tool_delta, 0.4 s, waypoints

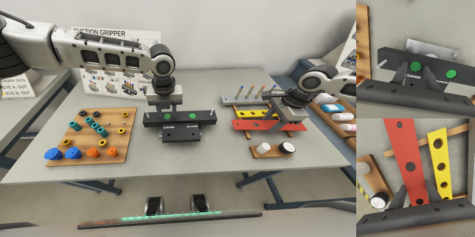R 371 395 280, -1 100 0, 1 0 100, 49. L -42 354 297, 0 100 1, 100 0 5, 41. Base. Head -3 52. Camera 425, 0 79 61, 100 0 0

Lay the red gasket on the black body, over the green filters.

R564502421500500499490 L507470455 B500500500 E500500
